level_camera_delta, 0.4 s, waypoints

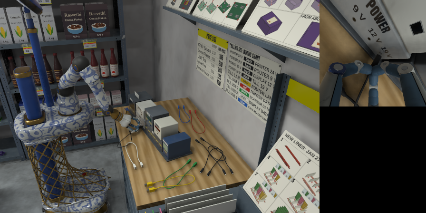R -157 913 1441, 72 66 21, 56 -37 -74, 0, tips 0 -9 133, 5 3 131, -8 6 134. Base. Camera 1790, -1 46 89, 100 2 0

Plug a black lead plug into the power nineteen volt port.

R510500506500500501504t500515489i485491486m519487481 B500500500
